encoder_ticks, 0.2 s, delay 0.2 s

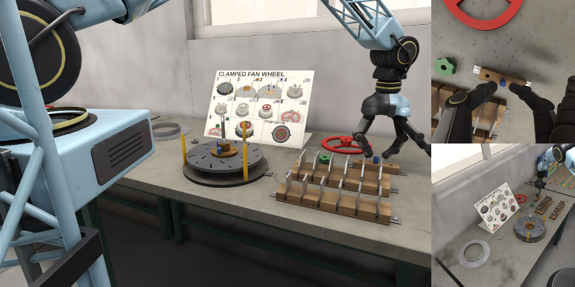R joints 34 60 -19 75 22 49 27, 633 -575 61, 0 0 -100, 7 -100 0, 23, tips 0 -24 176, 30 125 156, 0 22 178, -30 125 157. Torso joints 609. Base. Camera -235 -378 400, 88 31 -35, 31 -95 -6
2437,2730,1833,2901,2297,2604,2359,23,0,-24,176,30,125,156,0,22,178,-30,125,157,609,0,0,2048

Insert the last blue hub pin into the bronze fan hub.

2439,2742,1837,2901,2300,2587,2356,23,0,-24,175,30,125,157,0,22,178,-30,125,157,609,0,0,2048
